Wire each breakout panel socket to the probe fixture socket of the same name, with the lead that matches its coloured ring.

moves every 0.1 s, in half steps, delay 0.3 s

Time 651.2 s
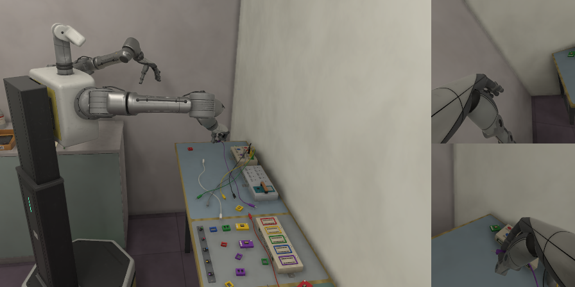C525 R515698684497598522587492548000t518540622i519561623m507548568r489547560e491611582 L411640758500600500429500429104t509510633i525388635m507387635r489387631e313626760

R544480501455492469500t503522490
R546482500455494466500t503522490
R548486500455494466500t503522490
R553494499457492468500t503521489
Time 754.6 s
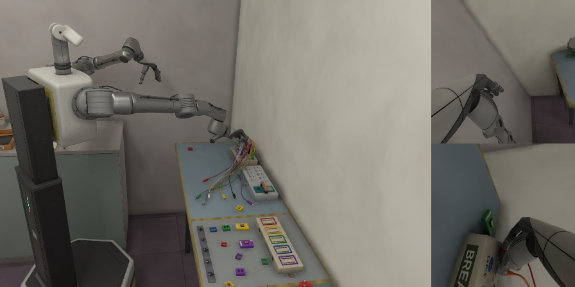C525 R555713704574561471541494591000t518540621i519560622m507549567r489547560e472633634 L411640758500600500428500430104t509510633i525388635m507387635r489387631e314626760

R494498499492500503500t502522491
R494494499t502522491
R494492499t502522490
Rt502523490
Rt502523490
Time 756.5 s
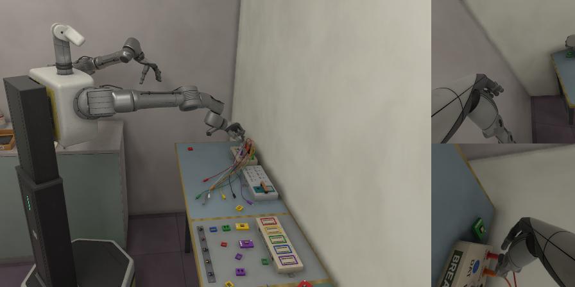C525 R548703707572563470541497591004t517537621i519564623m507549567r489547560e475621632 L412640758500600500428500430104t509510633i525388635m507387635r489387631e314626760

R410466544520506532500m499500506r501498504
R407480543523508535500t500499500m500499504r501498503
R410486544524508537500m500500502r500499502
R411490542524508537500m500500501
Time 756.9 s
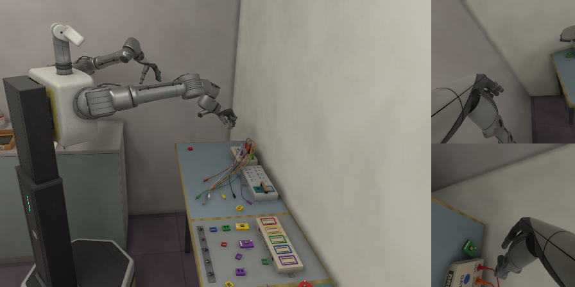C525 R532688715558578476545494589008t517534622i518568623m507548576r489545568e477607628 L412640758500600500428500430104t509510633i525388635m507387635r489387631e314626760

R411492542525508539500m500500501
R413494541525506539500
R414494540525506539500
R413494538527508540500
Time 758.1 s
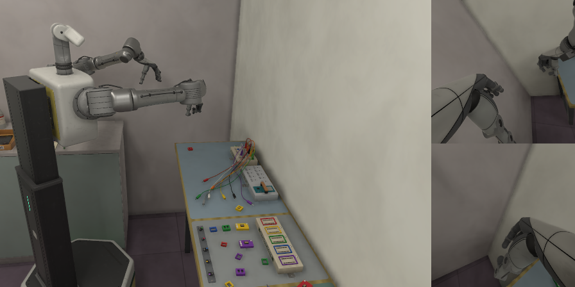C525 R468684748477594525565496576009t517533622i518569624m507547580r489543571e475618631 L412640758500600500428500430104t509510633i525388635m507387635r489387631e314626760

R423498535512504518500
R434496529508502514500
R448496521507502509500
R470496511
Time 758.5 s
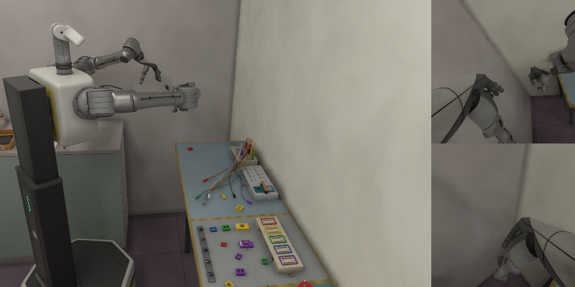C525 R450683757461584538569499573009t517533622i518569624m507547580r489543571e472622636 L412640758500600500428500430104t509510633i525388635m507387635r489387631e314626760

hold
hold
hold
hold
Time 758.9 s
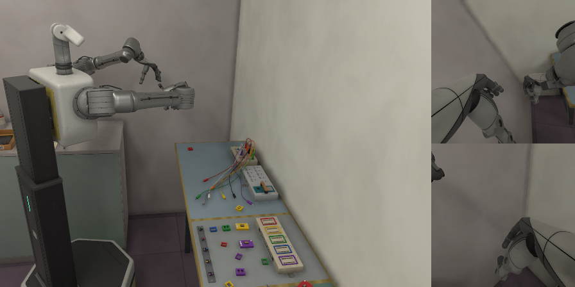C525 R439683763456579543570500572009t517533622i518569624m507547580r489543571e468625641 L412640758500600500428500430104t509510633i525388635m507387635r489387631e314626760

hold
B500499500
B499496499
B497491497
B496486494
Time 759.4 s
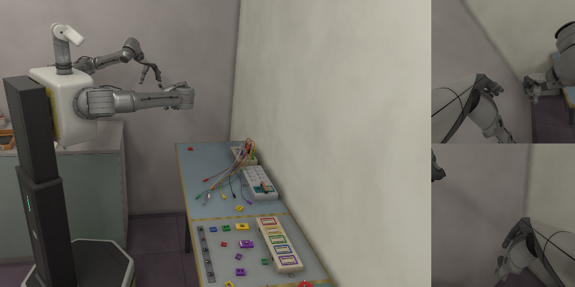C525 R439683763456579543570500572009t517533622i518569624m507547580r489543571e468625641 L412640758500600500428500430104t509510633i525388635m507387635r489387631e314626760

R501496492501500502500 B495481492
B493476491
B492471490
B491467488
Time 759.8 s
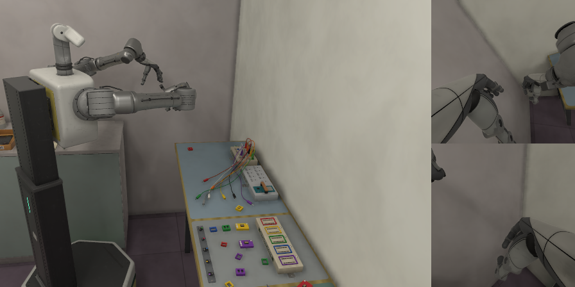C525 R443683758457579543571500571009t517533622i518569624m507547580r489543571e470625636 L416640753500600500427500431104t509510633i525388635m507387635r489387631e318626757

B489463486
B488460485
B487455483
B486451481
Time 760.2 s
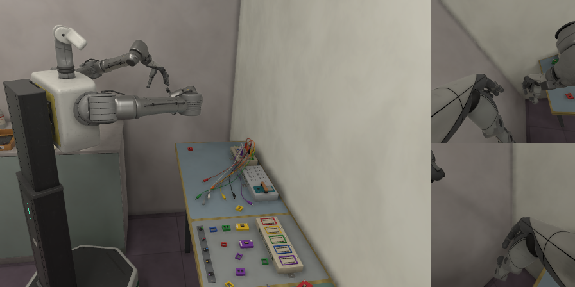C525 R454683742458579545573500568009t517533622i518569624m507547580r489543571e477625621 L427640738500600500425500434104t509510633i525388635m507387635r489387631e328626746

B485448480
B484445479
B482442478
B482439477
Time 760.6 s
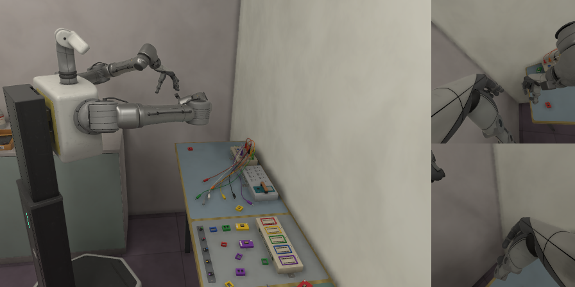C525 R471683716460579547577500564009t517533622i518569624m507547580r489543571e487625595 L444640714500600500422500438104t509510633i525388635m507387635r489387631e345626729

B481437476
B480435476
B480433475
B480432474
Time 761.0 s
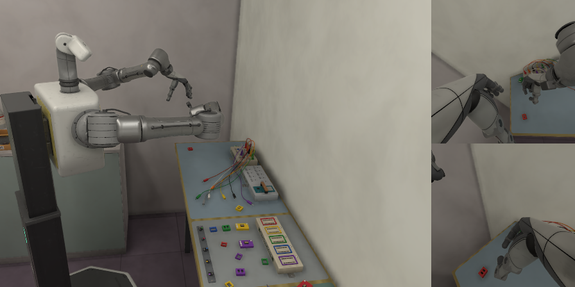C525 R490683683464579550581500559009t517533622i518569624m507547580r489543571e498625562 L463640682500600500418500443104t509510633i525388635m507387635r489387631e365626704

B479431473
B479430473
B479429474
B479429474
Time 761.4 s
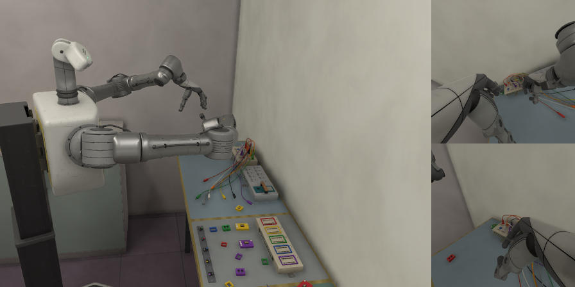C525 R512683638468579553586500552009t517533622i518569624m507547580r489543571e510625512 L485640639500600500413500451104t509510633i525388635m507387635r489387631e391626666

B478429473
B479430473
B479430473
B479432474
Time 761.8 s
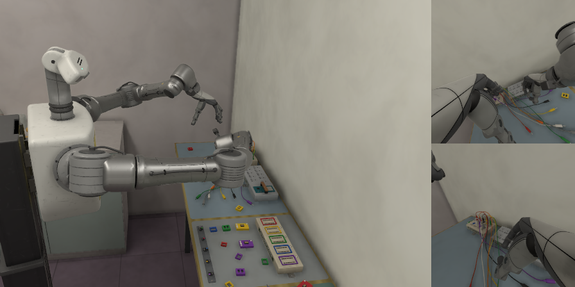C525 R528683594472579555590500544009t517533622i518569624m507547580r489543571e516625469 L501640598500600500409500458104t509510633i525388635m507387635r489387631e410626633

B480433475
B481435476
B481437476
B482440477
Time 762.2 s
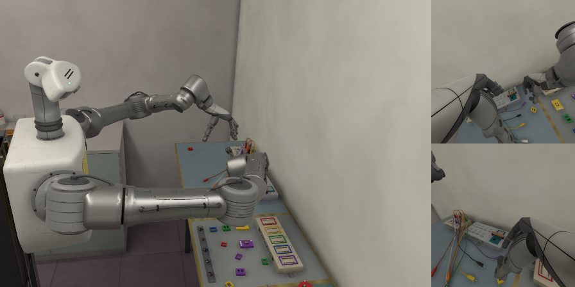C525 R540683556476579557592500538009t517533622i518569624m507547580r489543571e518625437 L513640562500600500406500465104t509510633i525388635m507387635r489387631e422626607

B483443478
B484445479
B485448481
B486452482
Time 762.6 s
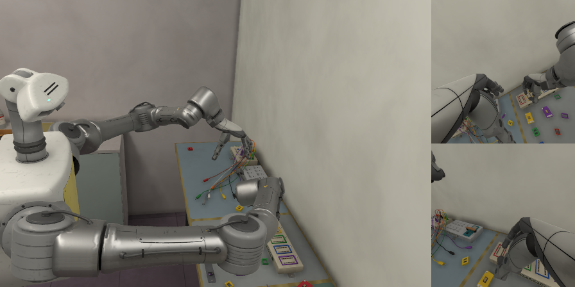C525 R548683516480579559595500531009t517533622i518569624m507547580r489543571e518625398 L522640524500600500404500471104t509510633i525388635m507387635r489387631e435626575

B487456483
B488459485
B489463487
B491468488
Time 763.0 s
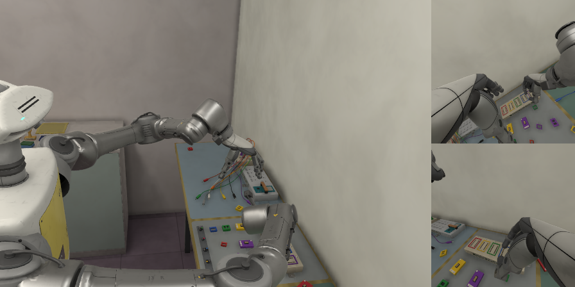C525 R554683479484579560597500525009t517533622i518569624m507547580r489543571e515625360 L528640489500600500403500478104t509510633i525388635m507387635r489387631e446626542

B492473489
B493477491
B495482493
B497486495
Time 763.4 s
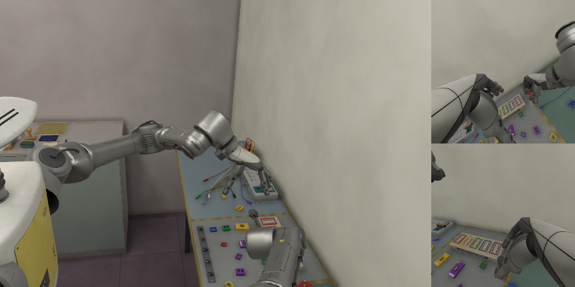C525 R555683458487579560598500521009t517533622i518569624m507547580r489543571e513625340 L530640468500600500402500481104t509510633i525388635m507387635r489387631e450626524

B498491497
hold
hold
hold
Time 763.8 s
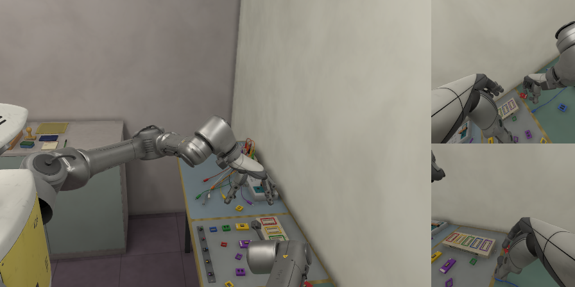C525 R556683449488579560598500520009t517533622i518569624m507547580r489543571e512625333 L531640460500600500401500483104t509510633i525388635m507387635r489387631e452626518

hold
hold
hold
R501528492
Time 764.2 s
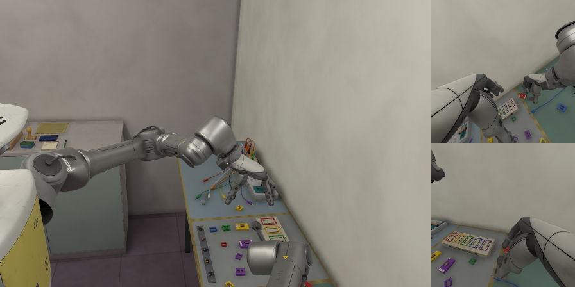C525 R556683449488579560598500520009t517533622i518569624m507547580r489543571e512625331 L531640460500600500401500483104t509510633i525388635m507387635r489387631e452626517

R503560488
R503582485
R506588482502498499500
R505586481
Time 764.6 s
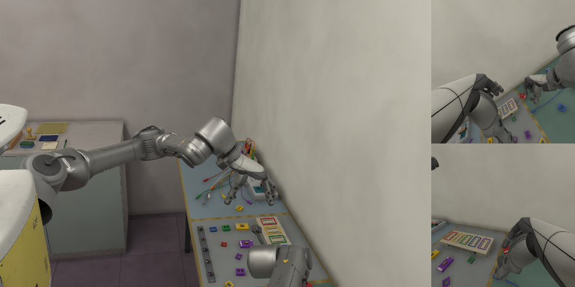C525 R557689448487579560598501520009t517533622i518569624m507547580r489543571e511629332 L531640460500600500401500483104t509510633i525388635m507387635r489387631e452626517

R504578482
R502564486
R501550489
R499526493
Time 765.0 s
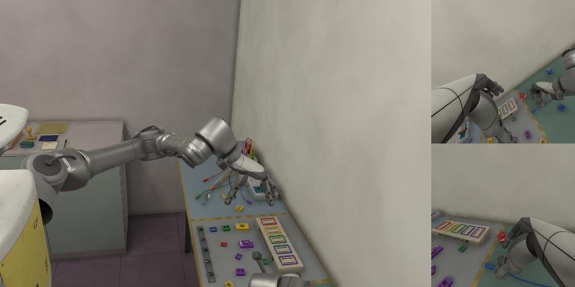C525 R558706445487579560598500521009t517533622i518569624m507547580r489543571e509638332 L531640460500600500401500483104t509510633i525388635m507387635r489387631e452626517

hold
hold
hold
hold
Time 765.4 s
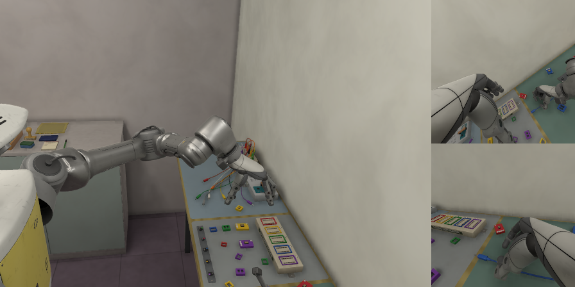C525 R559715443487578561598500521009t517533622i518569624m507547580r489543571e507645333 L531640460500600500401500483104t509510633i525388635m507387635r489387631e452626517

hold
hold
R496496495
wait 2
R496498498
R494498502
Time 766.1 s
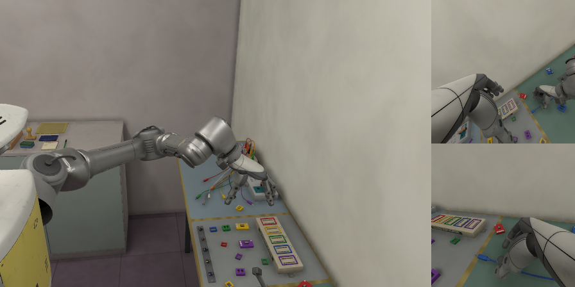C525 R559715443487578561598500521009t517533622i518569624m507547580r489543571e507645333 L531640460500600500401500483104t509510633i525388635m507387635r489387631e452626517

R488504517
R483510534499504498500
R480518546499506498500
R479520550500506500500
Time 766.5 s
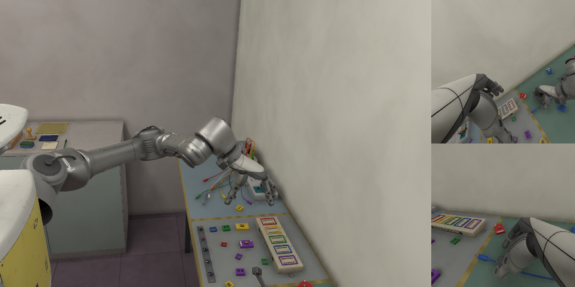C525 R559715444487578561598500521009t517533622i518569624m507547580r489543571e507645333 L531640460500600500401500483104t509510633i525388635m507387635r489387631e452626517

R483522536
R489518519499502498500
R494514505
R496510501
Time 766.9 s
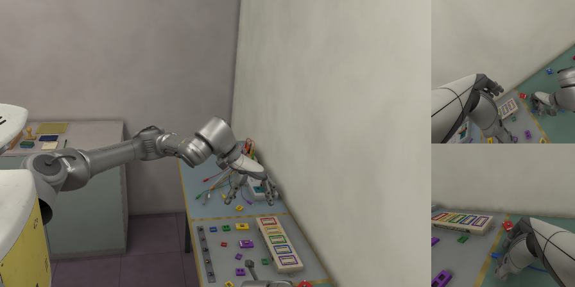C525 R555720454489579561598500518009t517533622i518569624m507547580r489543571e505648343 L531640460500600500401500483104t509510633i525388635m507387635r489387631e452626517

R496504498
hold
hold
hold
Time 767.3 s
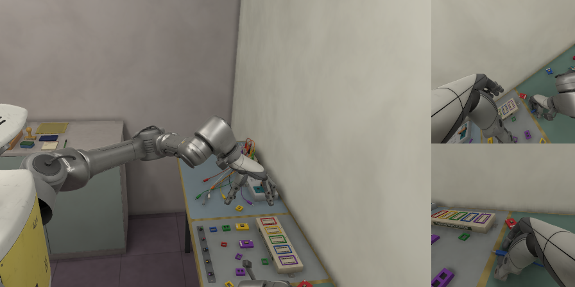C525 R555723456490579560599500517009t517533622i518569623m507547580r489543571e503650347 L531640460500600500401500483104t509510633i525388635m507387635r489387631e452626517

Ri500499501
Rt500504501i500496501
Ri500495500
Rt501504500i501495500
Rt501505500i501495500
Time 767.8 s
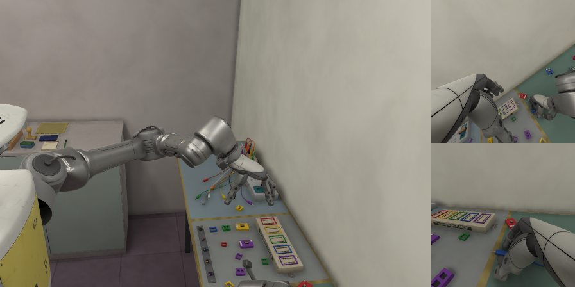C525 R555723456490579560599500517009t517533622i518569624m507547580r489543571e503650348 L531640460500600500401500483104t509510633i525388635m507387635r489387631e452626517

Ri501495500
Rt501504500i500495500
Rt500501500i500499499
Rt501509497i501491495m500500498r500500499
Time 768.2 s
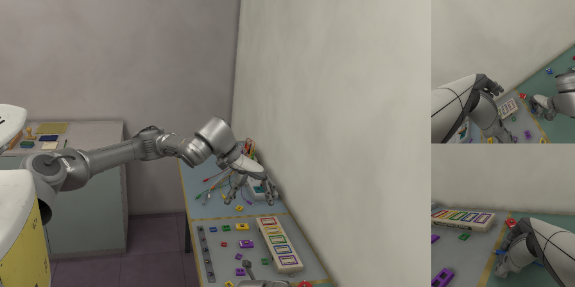C525 R555723456490579560599500517001t518537622i519563624m507547580r489543571e503650348 L531640460500600500401500483104t509510633i525388635m507387635r489387631e452626517

Rt502517493i503483490m500500496r500500497
Rt502523490i504479487
R498494497t502523490m500500497r500500497
R498484497t502523490m500500497r500500497
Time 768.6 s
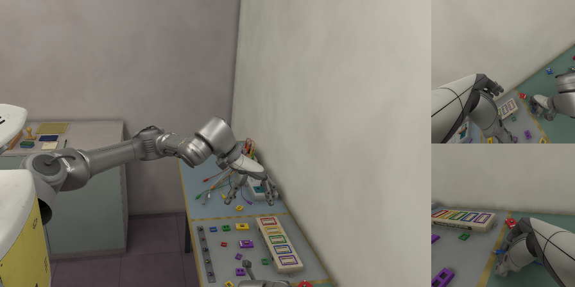C525 R555723456490579560599500517000t518539622i519560623m507547579r489543570e503650348 L531640460500600500401500483104t509510633i525388635m507387635r489387631e452626517

R496474498t502520491i503482489m500500497r500500497
R495466497t501515495i502487493m500500497r500501497
R495464497t501510497i501492496m500500497r500501497
R495470497t501510497m500500497r500501497
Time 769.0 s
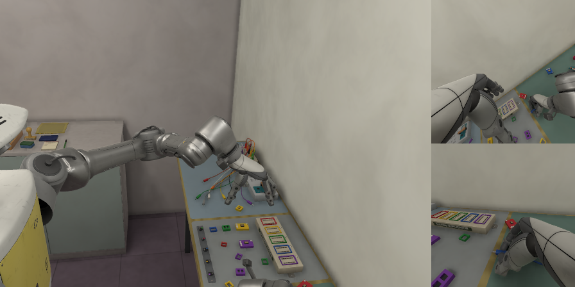C525 R555721456490579560599500517000t518539621i520560623m507547574r489543566e503649347 L531640460500600500401500483104t509510633i525388635m507387635r489387631e452626517

R496482498t501510496m500500497r500501497
Rt500510496m500501497
R498496497
Rt500510497m500501499r500501499
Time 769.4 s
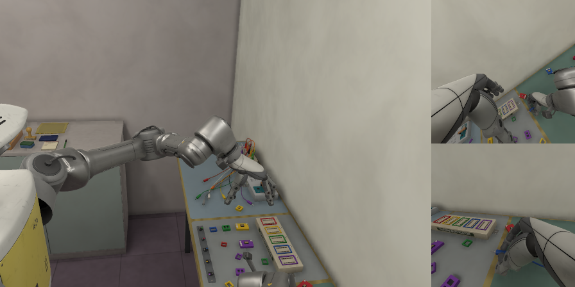C525 R555715456490579560599500517000t518539622i520560623m507547570r489545562e505645345 L531640460500600500401500483104t509510633i525388635m507387635r489387631e452626517

R496492495t500510497
R498468481502500499500t500510496
R501440466t501510496
R504418453502502496500t501511496i502490495
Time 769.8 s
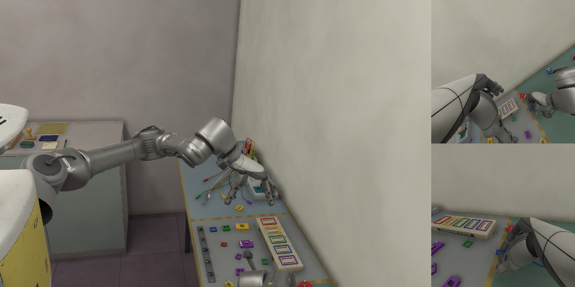C525 R555714456490579560599500517000t518539622i519560623m507548568r489546560e505645345 L531640460500600500401500483104t509510633i525388635m507387635r489387631e452626517

R505406445502502493500t501513495i502488494
R505398442503502490500t501516494i502485492
R505396442503502490500t502518492i503483490
R506398439503502490500t502520491i501482488
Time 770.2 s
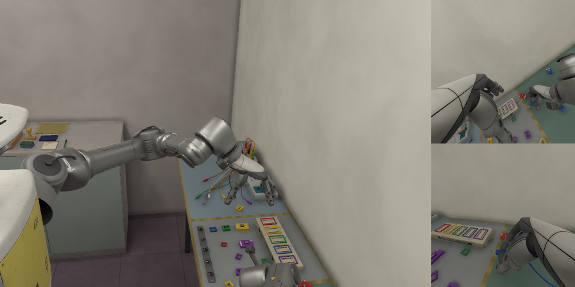C525 R557701449493579561599497516000t518539622i520560623m507548568r489546560e509638336 L531640460500600500401500483104t509510633i525388635m507387635r489387631e452626517

R506400437504502489500t503522490i500480487
R507400435503502488500t502522490
R508400433503502488500t502522489
R508404430504502486500t502522489
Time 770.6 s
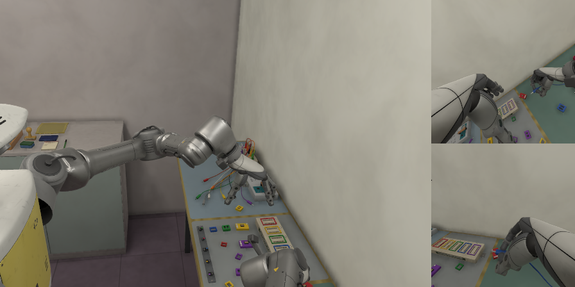C525 R559679436501578563598488513000t518540622i519560623m507548568r489546560e512627320 L531640460500600500401500483104t509510633i525388635m507387635r489387631e452626517

R508406427504504486500t502522489
R510408423503504485500t502522489
R510410423505504483500t502522489
R510412423506504485500t502522489
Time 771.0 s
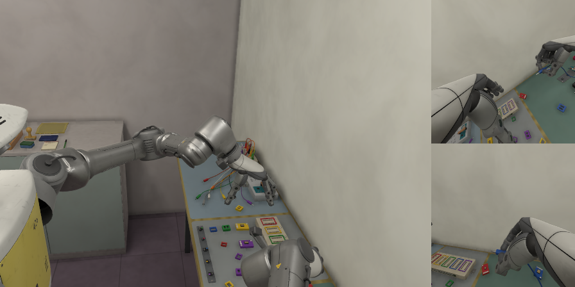C525 R561658422510575565597478511000t518540622i519560623m507548568r489546560e510616304 L531640460500600500401500483104t509510633i525388635m507387635r489387631e452626517

R511412420504502486500t502522489
R511414420504502486500t502522489
R512412422504504486500t502522489
R510412426504504486500t502522489
